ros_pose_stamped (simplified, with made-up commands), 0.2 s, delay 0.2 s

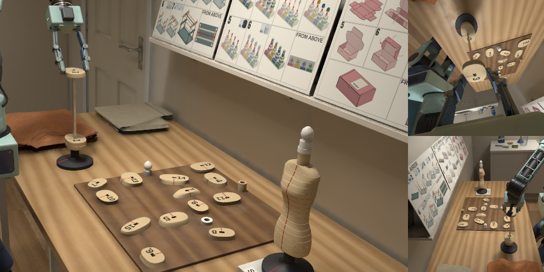R 338 248 308, -1 -59 -81, 100 -2 0, 57. Base. Camera -115 -1189 634, 51 79 -33, 85 -52 7
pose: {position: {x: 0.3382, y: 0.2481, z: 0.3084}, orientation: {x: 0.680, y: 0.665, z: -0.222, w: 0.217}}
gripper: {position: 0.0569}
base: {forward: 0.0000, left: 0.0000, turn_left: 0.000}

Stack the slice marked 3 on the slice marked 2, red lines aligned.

pose: {position: {x: 0.3381, y: 0.2481, z: 0.2994}, orientation: {x: 0.679, y: 0.665, z: -0.221, w: 0.218}}
gripper: {position: 0.0525}
base: {forward: 0.0002, left: -0.0002, turn_left: 0.000}
